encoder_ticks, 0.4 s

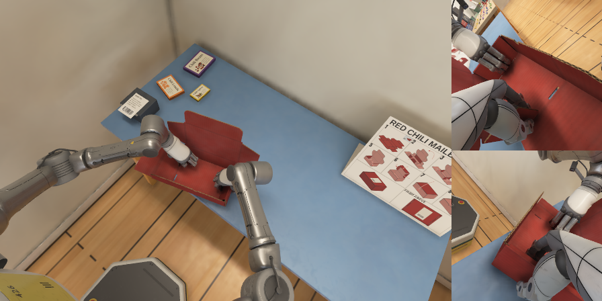R joints 60 32 -62 76 93 -70 -60, 662 -84 828, 4 -12 -99, -28 95 -12, 36, tips 16 33 133, 25 84 135, 6 85 135, -11 90 131. L joints 35 31 -35 98 54 -80 -40, 642 157 825, 16 22 -96, -13 97 20, 14, tips 19 -52 130, 26 -68 136, 5 -97 134, -11 -102 131. Torso joints 750. Base. Camera 367 -247 1828, 38 25 -89, 60 -80 3
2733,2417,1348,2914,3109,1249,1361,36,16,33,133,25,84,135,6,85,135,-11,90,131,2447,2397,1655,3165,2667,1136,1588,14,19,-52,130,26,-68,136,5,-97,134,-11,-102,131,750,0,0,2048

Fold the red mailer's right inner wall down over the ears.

2734,2416,1348,2910,3109,1248,1359,29,16,36,132,25,78,135,6,82,134,-11,90,131,2448,2394,1642,3150,2661,1134,1581,0,23,-68,121,25,-58,134,6,-102,135,-11,-102,131,750,0,0,2048
